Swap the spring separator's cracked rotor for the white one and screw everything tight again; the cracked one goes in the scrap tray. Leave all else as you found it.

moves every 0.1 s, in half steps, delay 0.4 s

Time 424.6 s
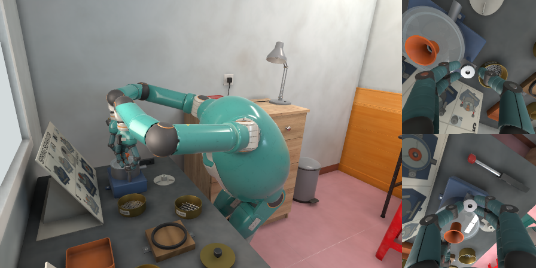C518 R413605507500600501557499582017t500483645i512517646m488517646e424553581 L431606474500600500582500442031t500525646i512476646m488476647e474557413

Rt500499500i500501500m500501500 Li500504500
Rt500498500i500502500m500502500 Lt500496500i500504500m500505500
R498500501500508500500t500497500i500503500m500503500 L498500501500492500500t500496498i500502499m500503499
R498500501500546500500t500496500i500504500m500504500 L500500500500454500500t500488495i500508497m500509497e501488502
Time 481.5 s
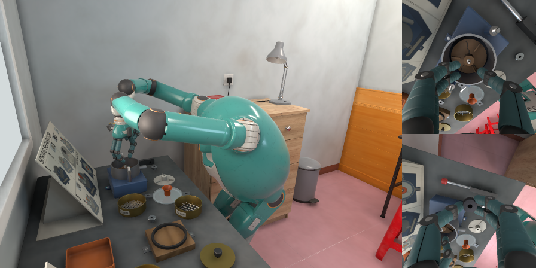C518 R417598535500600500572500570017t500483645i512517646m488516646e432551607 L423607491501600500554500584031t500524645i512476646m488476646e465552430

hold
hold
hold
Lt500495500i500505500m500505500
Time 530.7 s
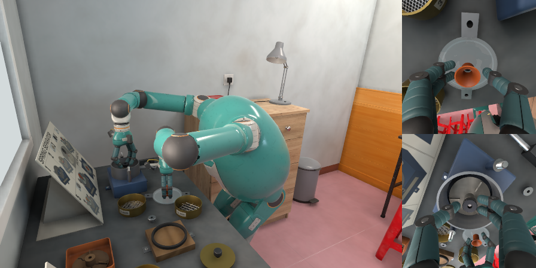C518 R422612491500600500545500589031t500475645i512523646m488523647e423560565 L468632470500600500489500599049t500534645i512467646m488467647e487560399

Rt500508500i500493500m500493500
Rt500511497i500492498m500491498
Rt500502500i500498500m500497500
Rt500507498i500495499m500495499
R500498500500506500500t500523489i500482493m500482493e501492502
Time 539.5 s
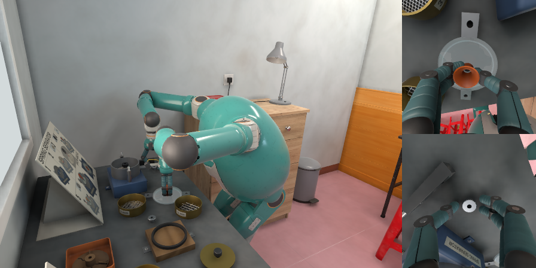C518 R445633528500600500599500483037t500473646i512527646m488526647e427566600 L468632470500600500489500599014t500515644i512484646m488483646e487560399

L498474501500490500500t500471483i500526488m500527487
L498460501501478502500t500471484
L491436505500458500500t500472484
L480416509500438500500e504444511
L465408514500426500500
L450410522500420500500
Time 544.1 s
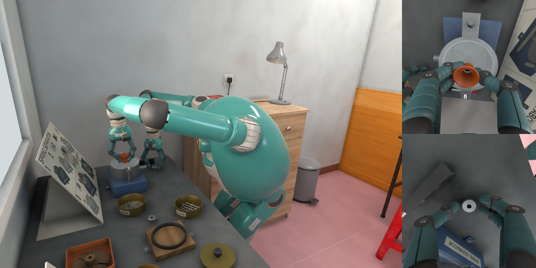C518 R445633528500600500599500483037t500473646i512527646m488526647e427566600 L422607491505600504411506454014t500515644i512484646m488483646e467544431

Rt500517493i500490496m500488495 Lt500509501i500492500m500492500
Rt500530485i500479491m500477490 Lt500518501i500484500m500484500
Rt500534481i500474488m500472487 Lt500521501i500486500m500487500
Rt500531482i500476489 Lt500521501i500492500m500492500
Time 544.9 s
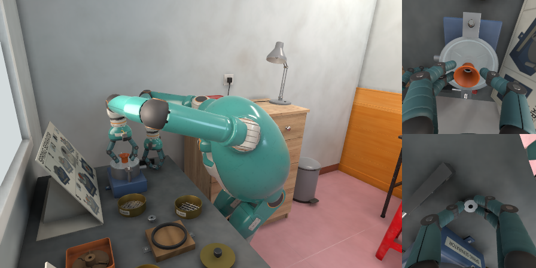C518 R445633528500600500599500483016t500484645i512516646m488518647e427566600 L422607491505600504411506454046t500531644i512467646m488467647e467544432

R451424468500438500500i500480492 L511438483500490500500t500492500
R439420460500428500500 L532456453498480501500t500490500
R434420457500424500500 L549488423498472501500
R433422454501422502500e494472458 L559512407497468499500
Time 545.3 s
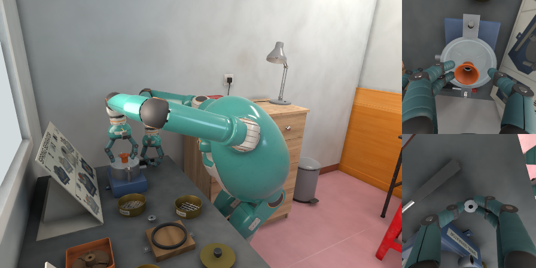C518 R443627527500600500600500494016t500484644i512516646m488518647e427563600 L422604491505600503411506454061t500544645i512467646m488467647e467543432

R431426454501424502500e494472451 L561524407497466499500
R432434456501428502500t500525487 L561532407496466501500
R437446460500434500500 L559536409498466501500
R451468468500450500500 L558536412498466501500
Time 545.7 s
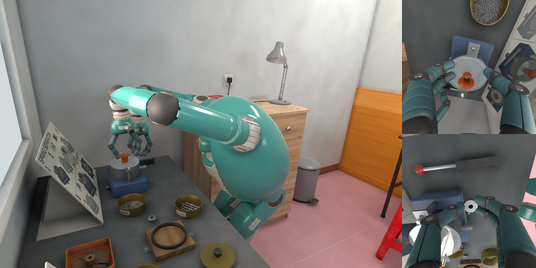C518 R430610518501600500589499546016t500484644i512517646m488518647e426557594 L429597479503600503420505440051t500535645i512467646m488467647e474538422

R467492478499466503500 L556540413498466501500e578514439
R483502489499482503500 L556542413498468501500e581514446
R495500498 L555544415498468501500e582518450
L551544421498468501500e577520458
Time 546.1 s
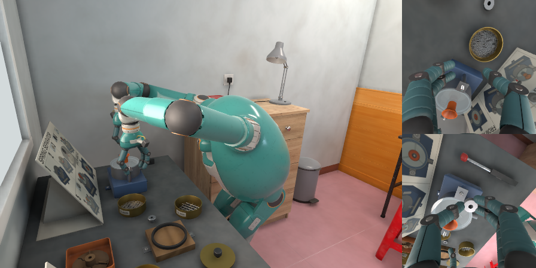C518 R416596510501600500556499583016t500484645i512516646m488518647e424553583 L442604459502600502438503422051t500535645i512467646m488467647e489539404

L546546431498472501500e567520468
L532544453498480501500
L520536472498486501500
L508520487
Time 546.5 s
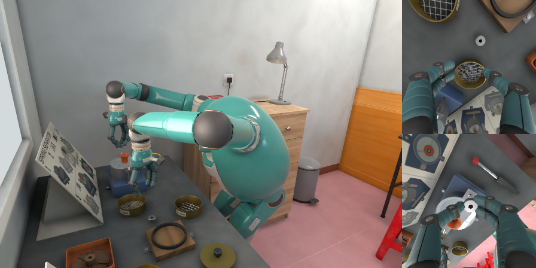C518 R413596507500600500546500589016t500484645i512516646m488518647e424554580 L453613440500600501459501409051t500535645i512467646m488467647e506542391

hold
L500500500
hold
hold
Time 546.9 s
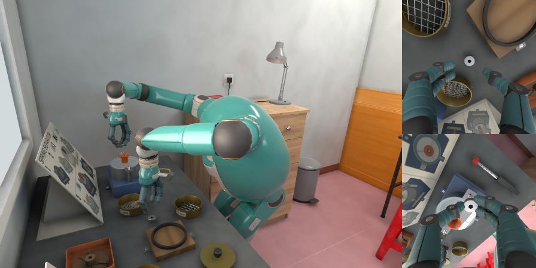C518 R413596507500600500546500589016t500484645i512516646m488518647e424554580 L460622431500600500472500404051t500535645i512467646m488467647e517546386

R500516500 L500516500t500496500i500504500m500504500
R500532500 L500532500t500495500i500505500m500505500
R500532500 L500542500t500495500m500505500
R502522499t500524488 L500544500t500496500i500505500m500505500
R502516499 L502540499t500490498i500507499m500508499
R500514500 L502530499t500498500i500502500m500502500
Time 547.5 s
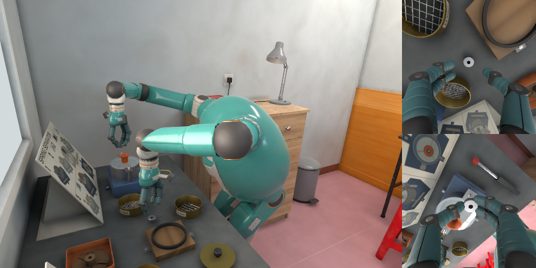C518 R413597508500600500546500589016t500484645i512516646m488518647e424554580 L460623431500600500472500404050t500534645i512467646m488467647e517547386

R500512500e500498500 L500516500t500491498i500507499m500508498
R500510500 L500506500t500503501i500499501m500498500
R500506500500502500500
hold
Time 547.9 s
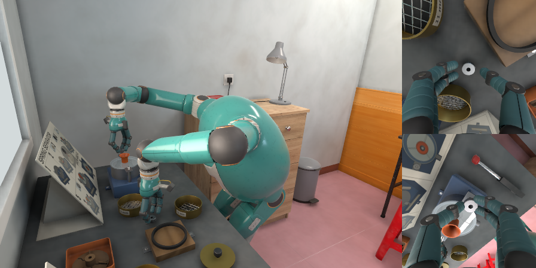C518 R413603507500600500546500589016t500484645i512516646m488518647e423557581 L460632431500600500472500404037t500527645i512473646m488473647e515550386

Li500498500
hold
hold
R500502500500546500500t500524488i500482492m500477490 L500500500499498498500t500492500i500509500m500508500
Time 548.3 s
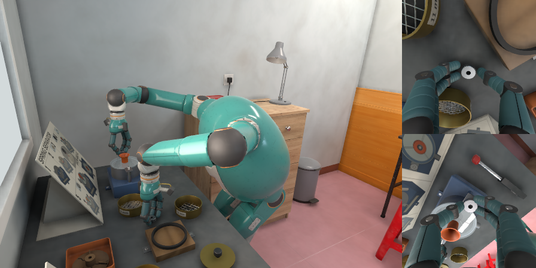C518 R413605508500600500547500588016t500484645i512516646m488517646e423557581 L460634431500600500472500404032t500525645i512476647m488476646e515551386

R498502501500592500500 L498500501t500496499i500504499m500503500
R498504501500612500500e501490504 L497500499500500500500t500481494i500514496m500514496
R500502500500612500500 Lt500495500i500505500m500505500
R500502500500614500500 Lt500501501i500499501
R498502501500614500500e503490503 Lt500489496i500509497m500509497
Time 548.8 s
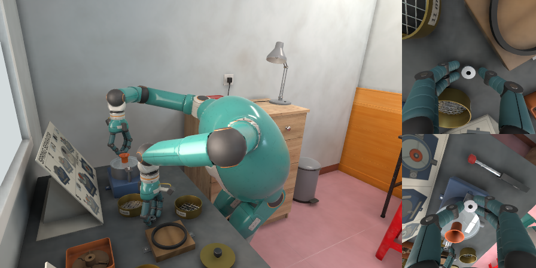C518 R413605508500600500565500576016t500484645i512516646m488517646e423557581 L460634431500600500473500404030t500524646i512477647m488477646e514551386

R500502500500614500500 Lt500472485i500522490m500521491e497494503
R500502500500614500500i500481492m500476489 Lt500468481i500525488m500524489
R500502500500614500500 L498500501t500474485i500520491m500520491
R500502500500614500500e503488503 L498498501t500472485i500522491m500523490
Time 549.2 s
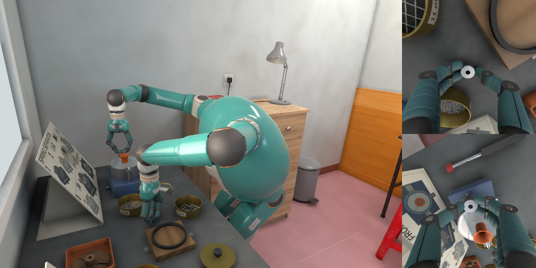C518 R413605508501600500600499504016t500484645i512516645m488517646e424555581 L459634431500600500473500404021t500520645i512481646m488481646e514551386

R500502500501616502500 L497478503500498500500i500523490m500525489
R498502501501616502500t500526487i500480492m500476489 L493454509500494500500t500472485i500524490
R498502501500614500500e503490501 L480436528500488500500t500471484i500525489m500526488
R497502499500614500500 L466426548500482500500t500469482i500526488m500528487
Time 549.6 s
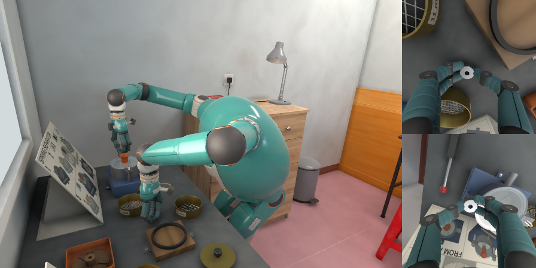C518 R413605509501600500571499429016t500484645i512516645m488517646e424553582 L460634431500600500472500404016t500516643i512483645m488482646e514550386

R497502499500614500500e504484499 L455424565500480500500t500466479i500529486m500531485
R498502501500614500500 L450430570499480498500t500464477i500531484m500533483
R498502501500614500500 L448434575500480500500
R498502501500614500500e503486497 L447440578500478500500e433464555
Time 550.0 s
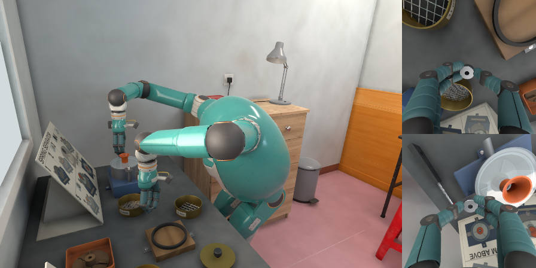C518 R414605508500600500495500400016t500483645i512516646m488517646e425551583 L457624435500600500479500402015t500515643i512483645m488482646e513548387

R498502501500614500500 L446442581500478500500e433464564
R498502501500616500500 L444446581500480500500e436468567
R498502501502616499500 L447454578500482500500
R498502501502614499500e504484494 L450462570501482502500
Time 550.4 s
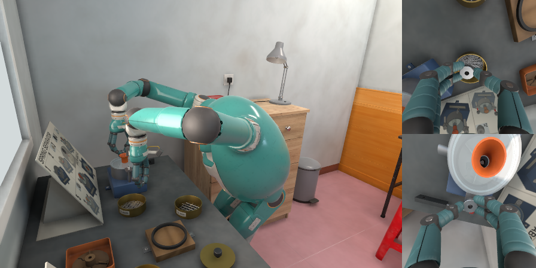C518 R414605508500600499423500436016t500483645i512516645m488517646e425548582 L447609450500600500494500400015t500515643i512484645m488482646e500541395

R498502501500614500500t500525487i500482492m500477490 L463484553501486502500
R498502501500614500500 L476502536500492500500
R498502501500614500500e505484496 L487508517500496500500
R498504501500608500500 L496504506
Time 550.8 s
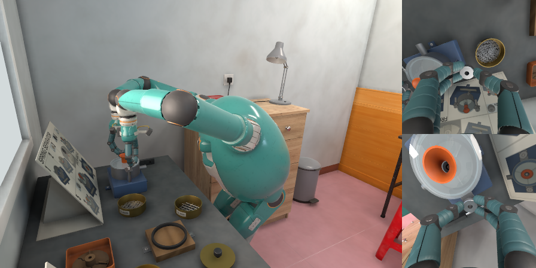C518 R414605508500600500401500514016t500483645i512516646m488517646e426545582 L435598467501600500509500400015t500515643i512484645m488482646e486534410

R499502503500568500500
R501502502500526500500t500527486i500481492m500476489
hold
hold
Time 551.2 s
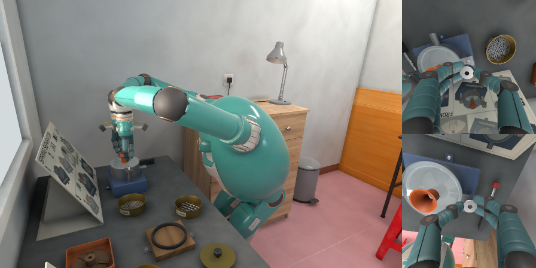C518 R414605507499600500443500582016t500483645i512515645m488517646e427542581 L431597474501600500514499401015t500515643i512484645m488482646e479533418

R501502502t500521491i500486495m500482493 L501516497500496500500
Rt500507497i500495498m500494498 L501530497500492500500
Rt500499500i500501500m500501500 L501530497500494500500
R499500503t500498500i500502500m500502500 L500522500
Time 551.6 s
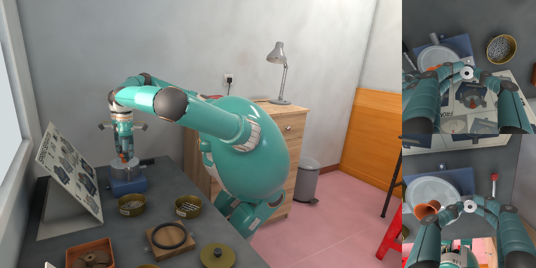C518 R414605507499600500461500592016t500483645i512515645m488517646e428541581 L431597474500600500514500401015t500515643i512484645m488482646e480533418

Rt500498500i500503500m500503500 L500516500
R500500500499492498500t500497500i500504500m500504500 L501514502
R500500500500454500500t500496499i500505500m500505500 L501512502
R501500502500412500500t500496500i500504501e498506501 L500510500
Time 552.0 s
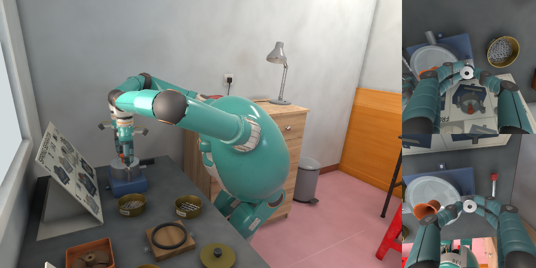C518 R414605507499600500461500592019t500481645i512517646m488518646e428541581 L431603474500600500518500402015t500515643i512484645m488482646e479535417

R503500501500392500500i500503501m500502500
R502500499500388500500 L500502500
R500500500500388500500
R499500503500388500500e496512501
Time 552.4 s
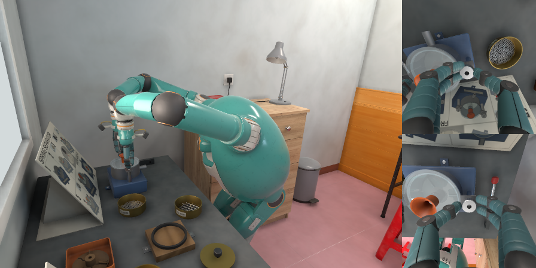C518 R414605508500600500441500581028t500477645i512521646m488522646e427541581 L431605474500600500518500402015t500515643i512484645m488482646e478536417

R499500503500388500500
R498500501500390500500
R498500501500390500500e497512503
R501500502500388500500
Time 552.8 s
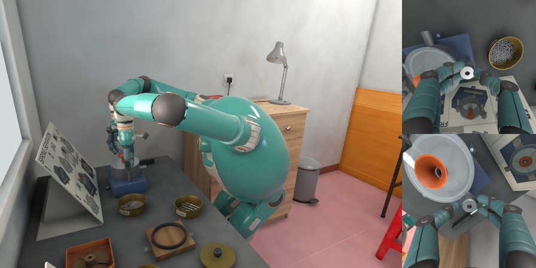C518 R414605508500600500401500512031t500475645i512523647m488524646e426545582 L431606474500600500518500402015t500516643i512485645m488482645e479537416

R501500502500388500500
R498502501500388500500e497510497
R497500499500388500500
R497500499500388500500
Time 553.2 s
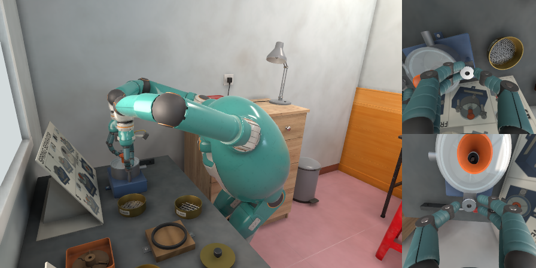C518 R414605508500600500423500436031t500475645i512523647m488524646e426547582 L431606474500600500518500402015t500516643i512485645m488482645e479537416

R498500501500388500500
R498500501500388500500e497510499
R499500498500388500500
R499500498500388500500
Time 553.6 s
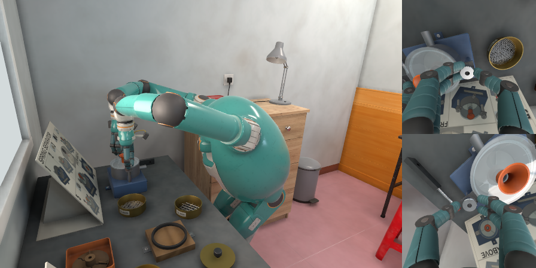C518 R413605508500600500495500400031t500475645i512523647m488524646e425550582 L431606474500600500518500402015t500516643i512485645m488482645e479537416

R499500498500388500500e498506494
R497500499500390500500
R499500498500388500500
R500502500500388500500
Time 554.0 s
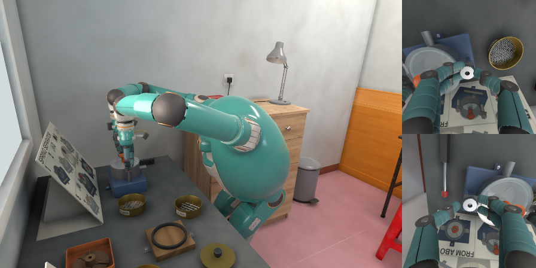C518 R413605508500600500570500429031t500475645i512523647m488524646e424553582 L431606474500600500518500402015t500516643i512485645m488482645e479537416

R500500500500388500500e498506501
R499500498500388500500
R501498497500388500500
R502500499500396500500
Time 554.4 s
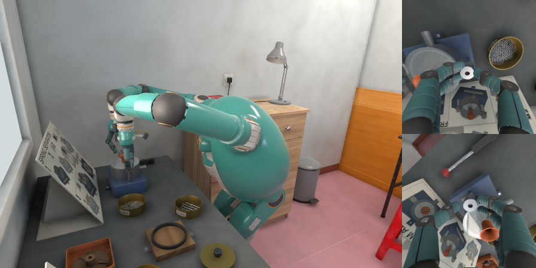C518 R413605508500600500600500503031t500475645i512523647m488524646e424555581 L431606474500600500518500402015t500516643i512485645m488482645e479537416

R500502500500434500500e500498500
R500502500500476500500
hold
hold
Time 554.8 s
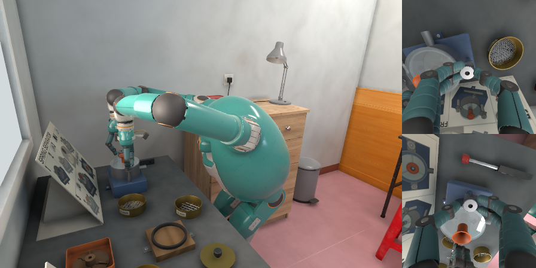C518 R413605508500600500566499575031t500475645i512523647m488524646e423557581 L431606474500600500518500402015t500516643i512485645m488482645e479537416

L498502501500546500500
L498502501500592500500e495512498
L498502501500610500500
L498502501498612501500
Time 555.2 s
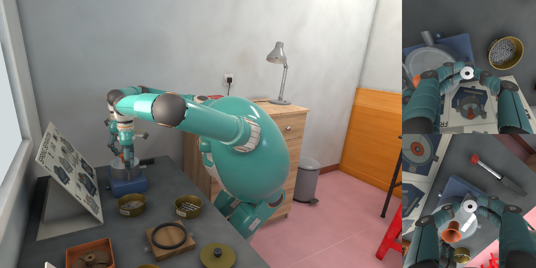C518 R413605508500600501550499587031t500475645i512523647m488524646e423557581 L431606474500600500518500402015t500516643i512485645m488482645e479537416

L499502503498614501500
L499502503497614499500
L499502504497614499500e492514503
L499502504500614500500
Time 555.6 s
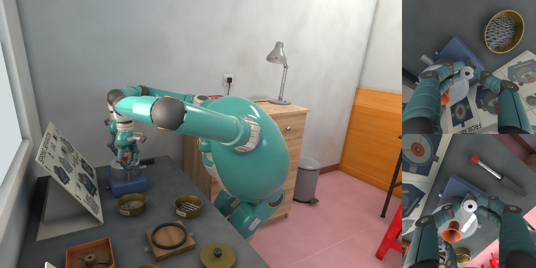C518 R413605508500600501550499587031t500475645i512523647m488524646e423557581 L431606474500600501457501410015t500516643i512485645m488482645e478539415

L499502504500614500500
R500498500 L501502504500614500500
L501502504500612500500e496512499
L503502503500612500500
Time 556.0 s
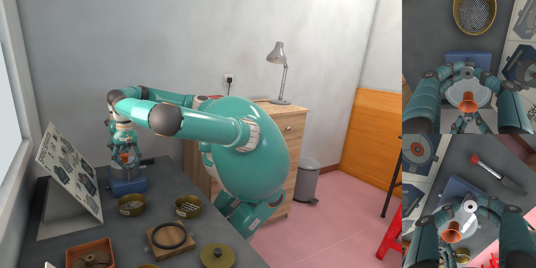C518 R413605508500600501550499587031t500475645i512523647m488524646e423557581 L430606474500600500404500472015t500516643i512485645m488483645e476543415

L503502503501614502500
L503502503500614500500
L505502502500614500500e499508498
L505502502500612500500
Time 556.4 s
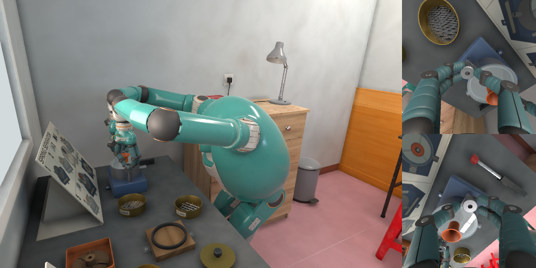C518 R413605508500600500550499587031t500475645i512523647m488524646e423557581 L430606474501600500414501551015t500516643i512485645m488483645e475547415

L504502501502612499500
L504502501502614499500
L504502499500614500500
L504502499500614500500e501510496
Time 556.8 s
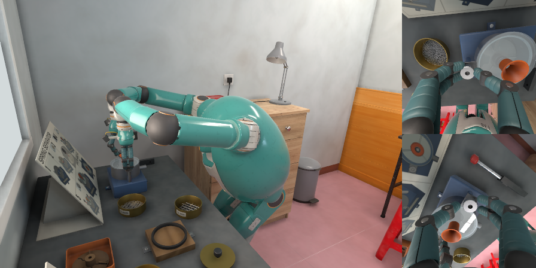C518 R413605508500600501550499587031t500475645i512523647m488524646e423557581 L430606475500600499481501598015t500516643i512485645m488483645e475550415

L504502499502612499500
L503502497502612499500
L503502497499612498500
L501502497499614498500e499510498
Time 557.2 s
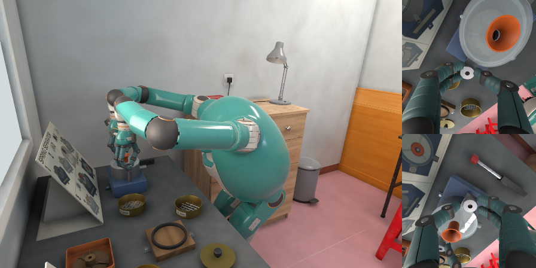C518 R413605508500600501550499587031t500475645i512523647m488524646e423557581 L431606475499600499560501580015t500516643i512485645m488483645e474553414

L501502496499614498500
L499502496502606499500
L499502498500566500500
L499502498499524498500
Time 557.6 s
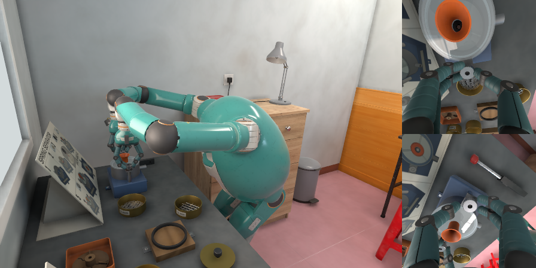C518 R413605508500600501550499587031t500475645i512523647m488524646e423557581 L431606475500600500599500510015t500516643i512485645m488483645e474555413

L500502500499504498500
hold
Rt500504500i500496500m500496500 Lt500472485i500523489m500526488
Rt500505500i500495500 L498500501t500490496i500508497m500509497
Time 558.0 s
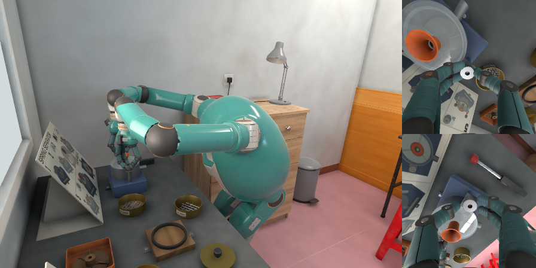C518 R413605508500600501550499587031t500475645i512523647m488524646e423557581 L432606474499600500587501451015t500516643i512485645m488483645e474557413

Rt500505500i500495500m500496500 Lt500501500i500499500m500499500
Rt500505500i500496500m500496500 L497498499t500502500i500498500m500498500
R500500500498508501500t500504499i500497499m500497499 Lt500502500i500497500m500497500
R498500501498546501500t500515494i500488496m500488496
R498500501500588500500t500525487i500480491m500480492 L500498500500492500500m500498500
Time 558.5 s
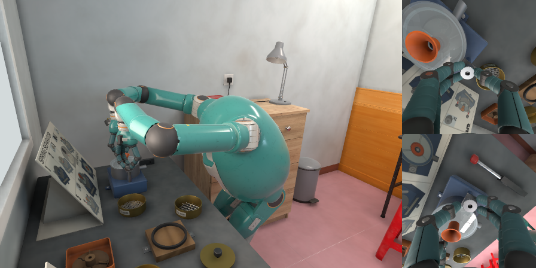C518 R413605508500600501550499587026t500478645i512521647m488521646e423557581 L431606474500600500587500451016t500517644i512485645m488483645e474557413

R498500501500608500500 L500498500500454500500t500500499m500499500
R500498500500612500500t500523489i500482493m500481493 L501498502500414500500e502486499
R500498500500612500500t500521490e501488502 L501500502500394500500
R500498500500614500500 L501500502500390500500
